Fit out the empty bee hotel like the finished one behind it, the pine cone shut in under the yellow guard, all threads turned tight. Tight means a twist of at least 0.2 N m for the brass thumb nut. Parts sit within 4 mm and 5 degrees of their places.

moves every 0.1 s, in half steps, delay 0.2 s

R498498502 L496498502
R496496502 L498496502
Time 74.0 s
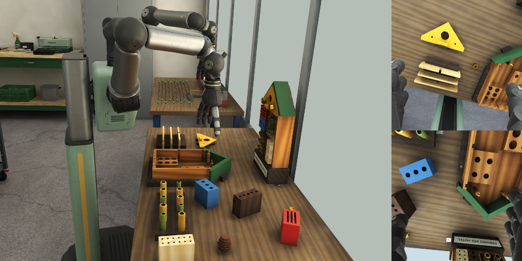C519 R517600549499600501470499595126t500425645i523574647m500574647r477574647e451516513 L515575651500600500530500404126t500576645i523426647m500426647r477426647e444506686

R496488502e502490500 L498490502e502492498
R498480502e504480500 L496480502e504482500
R498470502e504472500 L496470502e504472500
R496464502e504464500 L498464502e504466498
R496454500e502458502 L498456502e502460496
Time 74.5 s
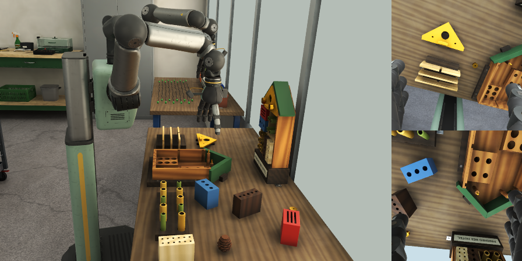C519 R518597549499600501470499595126t500425645i523574647m500574647r477574647e451514513 L515572651500600500530500404126t500576645i523426647m500426647r477426647e444504686

R496448500e500454504 L496448502e499456492
R498444502e499452506 L496444502e497456488
R498450502e502456504 L496450502e501458492
R498456502e504458502 L496458502e502460496
R498458502e504460500 L498460502e502462498
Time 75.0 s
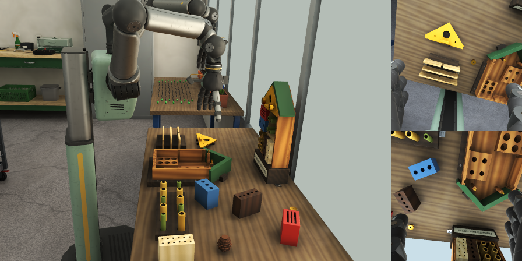C519 R517584549499600501470499595126t500425645i523574647m500574647r477574647e450503513 L515559651500600500530500404126t500576645i523426647m500426647r477426647e443493685

R498460502e504460500 L498460502e504462498
R498458502e504458500 L496458502e502460498
R496458502e504460500 L496460502e502460498
R496456502e502460500 L496456502e502460496
R496456502e504458500 L496458502e504460498
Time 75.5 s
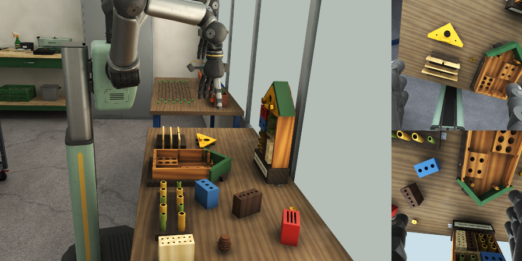C519 R518574549499600501470499595126t500425645i523574647m500574647r477574647e450492514 L515548651499600500530500404126t500576645i523426647m500426647r477426647e443482685

R498456502e504458502 L498456502e504460498
R498458502e504458500 L498458502e504460498
R498456502e504458502 L496458502e502460496
R496458502e504460500 L496460502e502460498
R496458502e504458500 L496458502e502460498
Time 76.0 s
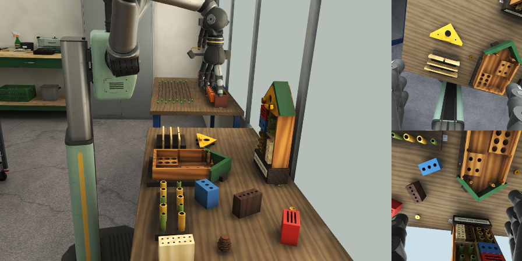C519 R518562549499600501470499595126t500425645i523574647m500574647r477574647e450480513 L516537651499600500530500404126t500576645i523426647m500426647r477426647e443470685

R496456502e504456500 L496456502e504458498
R496454502e504456502 L496454502e502458496
R498454502e504456502 L496456502e502460496
R498456502e504458502 L496456502e502460496
R496458502e504458500 L498458502e504460496
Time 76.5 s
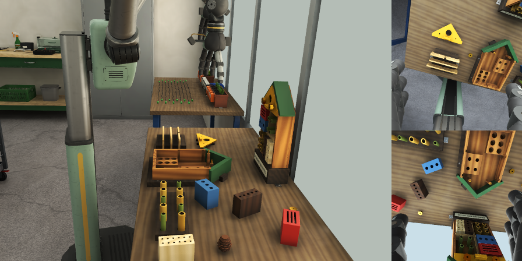C519 R517551549499600501470499595126t500425645i523574647m500574647r477574647e450469513 L515525651500600500530500404126t500576645i523426647m500426647r477426647e443459685

R496454502e504456500 L498454502e502458496
R496452502e504456502 L496454502e502458496
R498456502e504458500 L496456502e504460498
R498464502e506462499 L496466502e508462505
R496474502e508468497 L496474502e507468507
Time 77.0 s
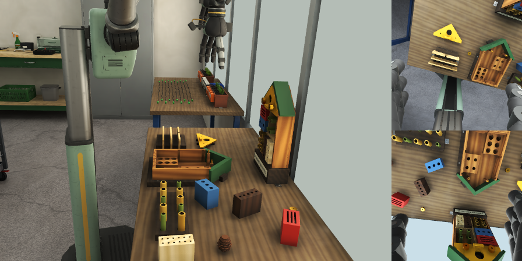C519 R517539549499600501470499596126t500425645i523574647m500574647r477574647e450457513 L516514651500600500530500404126t500576645i523426647m500426647r477426647e443447685

R496484502e506480499 L496484502e506482503
hold
hold
hold
hold
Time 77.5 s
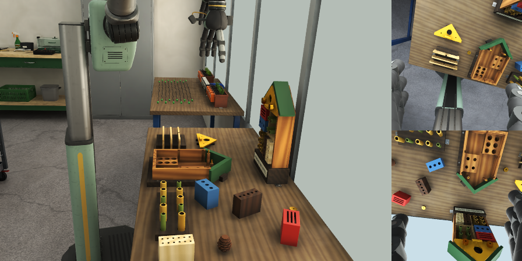C519 R518535549499600501470499595126t500425645i523574647m500574647r477574647e451450513 L515509651499600500530500404126t500576645i523426647m500426647r477426647e444440686

hold
R496496502
B499495500
B498487501
B497478503
B496470504
L499498490 B495462504
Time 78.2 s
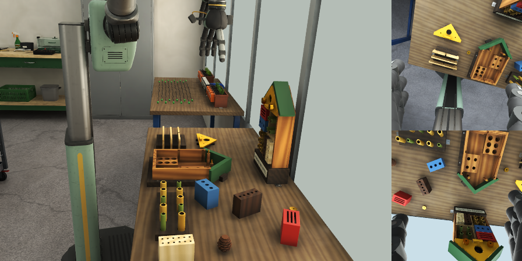C519 R518534548499600500470500595126t500425645i523574647m500574647r477574647e451450510 L516509650500600499530499405126t500576645i523426647m500426647r477426647e444440684

B494455504
B494449505
B493446506
B493443507
B492442507
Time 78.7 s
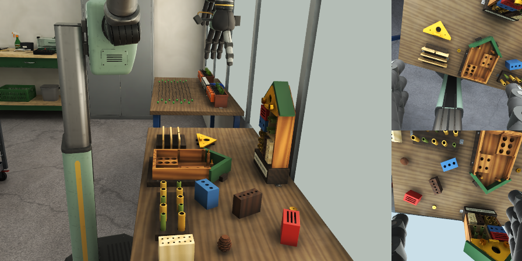C519 R523534528499600501469499595126t500425645i523574647m500574647r477574647e457450490 L519509630500600500531500405126t500576645i523426647m500426647r477426647e447440663

B492442506
B493443506
B493446506
B493450506
B494455505
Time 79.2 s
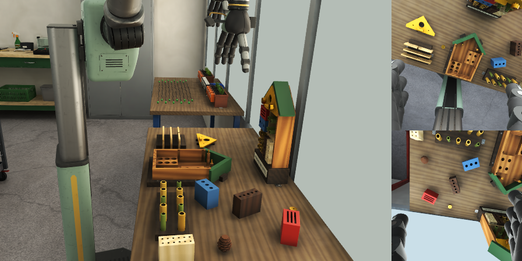C519 R531534499499600501466499594126t500425645i523574647m500574647r477574647e466450461 L525509602499600500534500406126t500576645i523426647m500426647r477426647e452440634

B496463504
B496470503
B497478502
B498487501
hold
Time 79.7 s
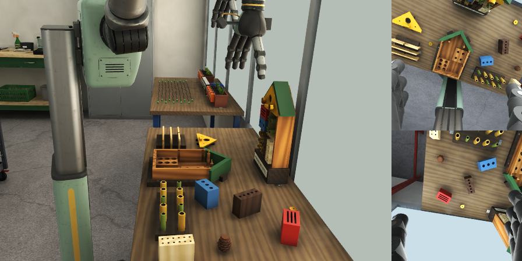C519 R537535479499600501465499594126t500425645i523574647m500574647r477574647e473450440 L529509581499600500535500406126t500576645i523426647m500426647r477426647e455440613

hold
hold
hold
hold
hold
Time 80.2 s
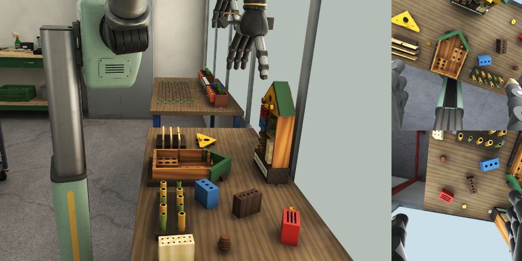C519 R538534477499600500465499593126t500425645i523574647m500574647r477574647e474450437 L529509580500600499535500406126t500576645i523426647m500426647r477426647e456440610

hold
hold
hold
hold
Ri500503499r500503499
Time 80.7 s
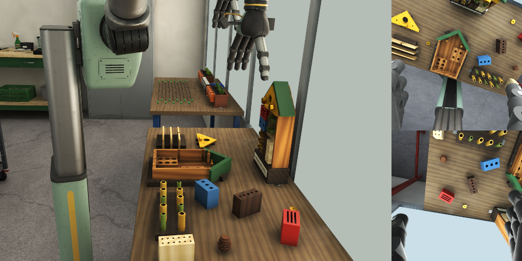C519 R538534476499600501465499594126t500425645i523574647m500574647r477574647e474450436 L530509578499600500535500406126t500576645i523426647m500426647r477426647e456440609

Ri500512495r500512495
Ri500518491r500518491
Ri500518490r500518490
Ri500518487r500518487
hold
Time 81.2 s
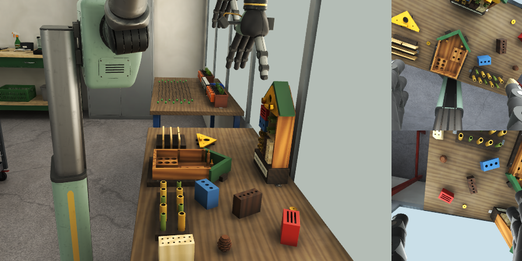C519 R538534477499600501465499593126t500425645i523584643m500574647r477584643e474450436 L530509579500600500535500406126t500576645i523426647m500426647r477426647e456440609

hold
hold
Ri500504496r500504496
R498500498
R499500494500498498500 L496500500
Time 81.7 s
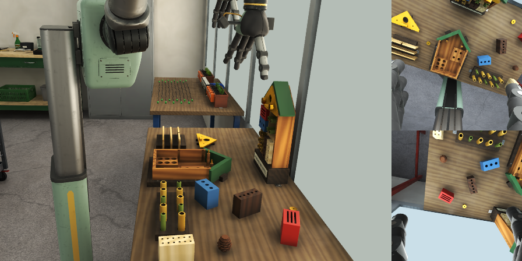C519 R538534477499600501465499594126t500424645i523599632m500574647r477599632e474450436 L530509579500600500535500406126t500576645i523426647m500426647r477426647e456440609

R497502490500496498500i500502498r500502498
R498506482500492498500
R501510474500488496500
R502516466501486494500i500502498r500502498 L496498502
R500520460501482494500
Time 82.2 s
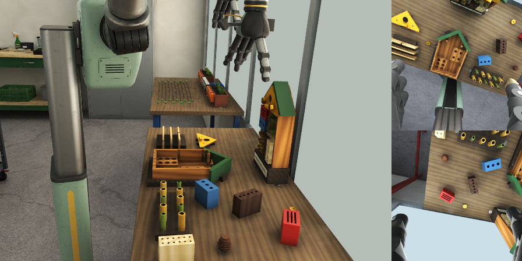C519 R538535474500600501461499592126t500424645i523598633m500574647r477598633e473451435 L530509579499600500535500406126t500576645i523426647m500426647r477426647e456440609

R501524454499478494500i500505495r500505495
R500530450499476494500
R498538449498472496500e490536467
R496544449498468496500e492542463
R494552447496464496500e490544463
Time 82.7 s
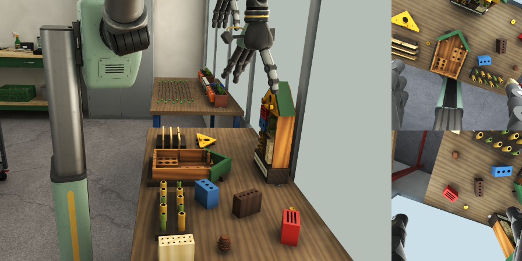C519 R539542462505600502445501584126t500424645i523597634m500574647r477597634e468457428 L530509579500600500535500406126t500576645i523426647m500426647r477426647e456440609

R489558451494460495500e490546465
R485568454494456495500e490554465
R484572462494452497500e494556465
R481578468494448499500e500560468
R481580476494444499500e503560472
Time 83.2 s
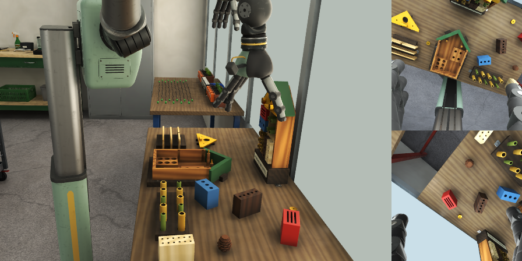C519 R538558449508600502420505559126t500424645i523598633m500574647r477598633e464470418 L530509579499600500535500406126t500576645i523426647m500426647r477426647e456440609

R479584486492440499500e505566472
R479584494492436501500e511570475
R478584502492434501500e516568482
R479584510490430501500e520564486
R478580516490426503500e525562491
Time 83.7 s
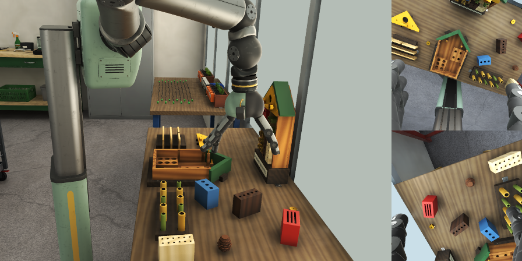C519 R533580443507600501401507509126t500424645i523598633m500574647r477598633e464487410 L530509579500600500535500406126t500576645i523426647m500426647r477426647e456440609

R480576520490424503500e529562495
R481568524488424503500e530556497
R483564526488422503500e534552502
R483558526487422505500e536546504
R487548527486424502500e536540506
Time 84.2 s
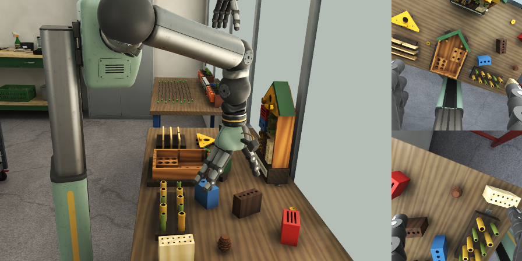C519 R528602447505600496418502443126t500424645i523598633m500574647r477598633e470503408 L530509579500600500535500406126t500576645i523426647m500426647r477426647e456440609

R489542525486426502500e535532508
R490538521485428504500e535528510
R492530519485432504500e535526512 Le501502492
R494526517484436502500e531520512
R496520514486440502500e531512514
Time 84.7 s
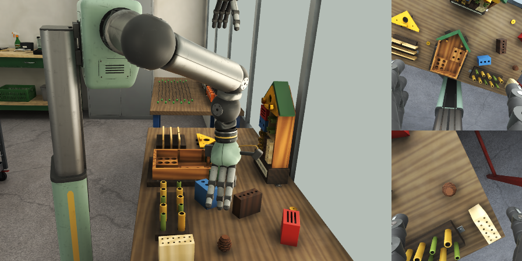C519 R526615453507599488476490403126t500424645i523598633m500574647r477598633e480513409 L530509579500600500535500406126t500576645i523426647m500426647r477426647e456441609

R497516512486444502500e528510515
R497512508486452502500e525510513
R499508506488458503500
R500506504488462503500
R500504504490468503500
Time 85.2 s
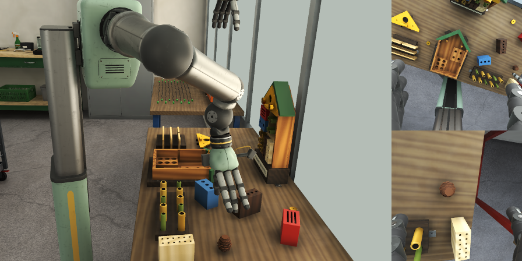C519 R526621456513597480530477408126t500424645i523598633m500574647r477598633e488517412 L530509579499600500535500406126t500576645i523426647m500426647r477426647e456440609

R500502504492476501500
R500500502494484499500
R498498502496490500500
hold
R498498500500500500500
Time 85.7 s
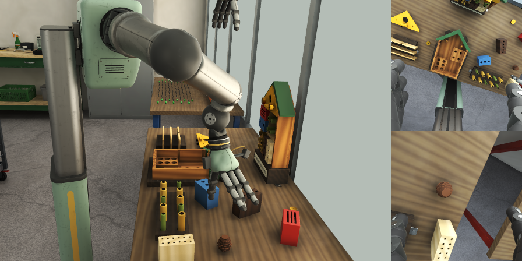C519 R527623457517595475554470421126t500424645i523598633m500574647r477598633e491519414 L530509579500600500535500406126t500576645i523426647m500426647r477426647e456440609

hold
hold
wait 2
R496496502
R496494502
hold
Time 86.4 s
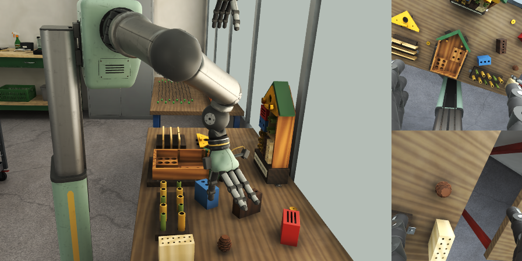C519 R527623457517595475555470422126t500424645i523598633m500574647r477598633e491519414 L530509579499600500535500406126t500576645i523426647m500426647r477426647e456440609

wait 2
Rt500504500m500496500
Rt500507500m500493500
Rt500510500m500490500
Rt500511500m500490500
Rt500509500m500490500
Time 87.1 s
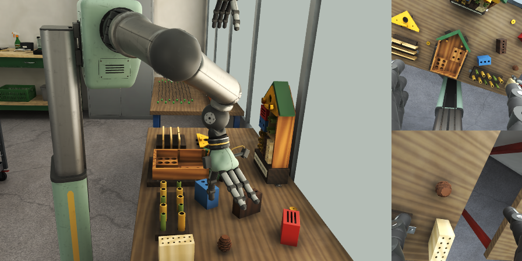C519 R527622457517595475555470422120t500430645i523598633m500568647r477598633e491519414 L530509579499600500535500406126t500576645i523426647m500426647r477426647e456440609

Rt500508499m500490499
Rt500506499m500489499
R496500500t500506500m500489500 L494498503500498500500
R496514500t500507500m500489500 L487498513500494500500
R498534500t500508500m500489500 L475498527500488502500
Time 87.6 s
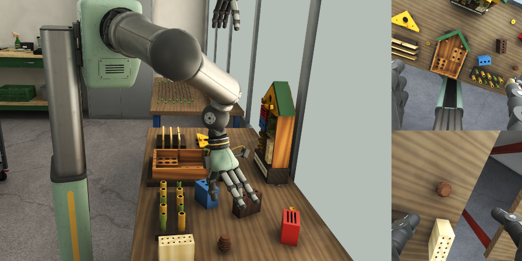C519 R527622457517595475555470422092t500442645i523598633m500552646r477598633e491519414 L530509579499600500536500407126t500576645i523426647m500426647r477426647e456440609

R498560502t500508500m500490500 L458498552498480504500
R498578504t500509500m500495500 L442498570495470506500e459490562
R496568504t500509500m500496500 L433500581495466506500e450490567
R496548502t500509500 L428498583495464506500
R498522500t500509499 L429498581495464508500
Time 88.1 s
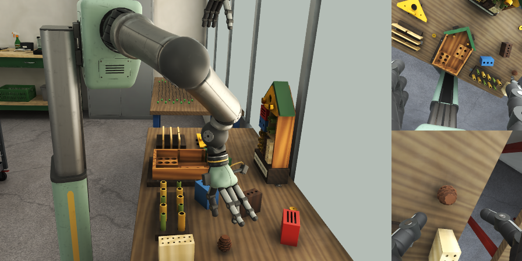C519 R527637457517595475555470422069t500452645i523598633m500539646r477598633e495522417 L521509591497600498552500415126t500576645i523426647m500426647r477426647e450439619

R498506500t500503500i500504497m500490499r500504497 L431498581495464508500e443500558
R498498500i500505496m500499500r500505496 L433498581495464506500e434498549
Rt500502500 L431498581495462506500e432504551
L431498581493462505500
L433500581493464505500
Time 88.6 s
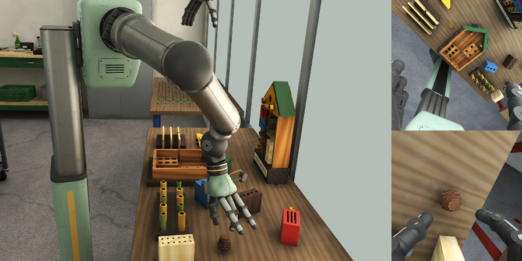C519 R526642457517595475555470422056t500459645i523601631m500533646r477601631e497524418 L503509613494599491578499437126t500576645i523426647m500426647r477426647e433439639

L437510575494464503500
L444522564496464504500
L458544548494464503500
L475566527494464503500
L488586515494464503500
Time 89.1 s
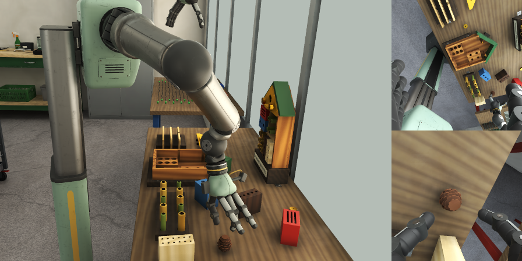C519 R526641457517595475555470422057t500461645i523602630m500536646r477602630e497524418 L488512633495598482595499468126t500576645i523426647m500426647r477426647e417445655

L495596506494464501500
L496600502492464499500
L494602499492464499500e491588559
L494602499492464499500e492588551
L496602502492464497500e489588545
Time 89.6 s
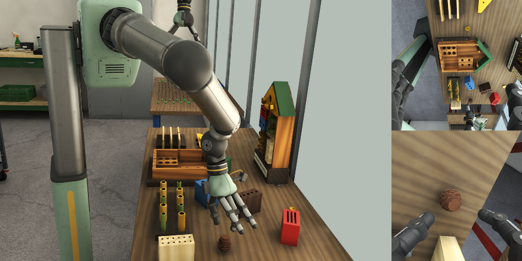C519 R527642457517595475555470422057t500461645i523602630m500536646r477602630e497524418 L486537636500597474600500502126t500576645i523426647m500426647r477426647e412464673

L496602502494464497500e488586539
L496602500494464497500e486586533
L496602500492462497500e483588526
L496602500492462495500e480580518
L496600500494464495500e478570514
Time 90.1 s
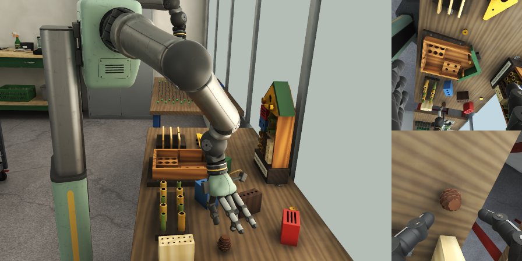C519 R526641457517595475555470422057t500461645i523602630m500536646r477602630e497524418 L486565636511595470594500535126t500576645i523426647m500426647r477426647e409488685

L494602499494464495500e481566508
L496602500495464493500e477558505
L496600500495464493500e479550504
L496600500495464493500e488548501
L496598500497464494500e492540501
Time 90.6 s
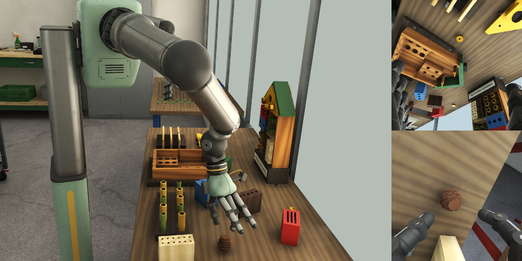C519 R526642457517595475555470422057t500461645i523602630m500536646r477602630e497524418 L486593636525592470576500565126t500576645i523426647m500426647r477426647e404507689

Re500502500 L496578500497472494500e496534500
L496552498498482496500e498524500
L496528500498490498500e502510500
Le500504500
hold
